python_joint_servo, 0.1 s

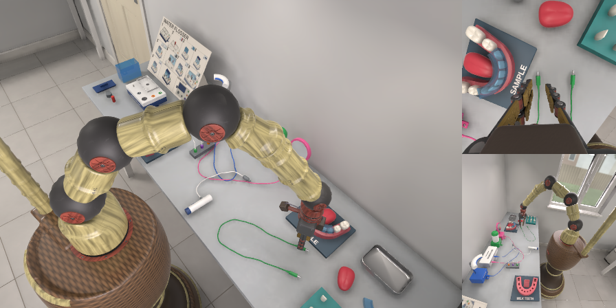R joints 47 33 27 84 -2 32 29, 456 -467 66, 2 -5 -100, -96 -26 -1, 30. Torso joints 262. Base. Camera -62 -552 1066, 51 39 -77, 63 -78 2
arm.servo_j([0.824, 0.577, 0.469, 1.470, -0.035, 0.566, 0.510])
arm.gripper.move(0.030)
torso.move(0.262)
base.move(0.000, 0.000, 0.000)

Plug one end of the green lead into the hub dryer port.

arm.servo_j([0.817, 0.614, 0.486, 1.456, -0.039, 0.531, 0.530])
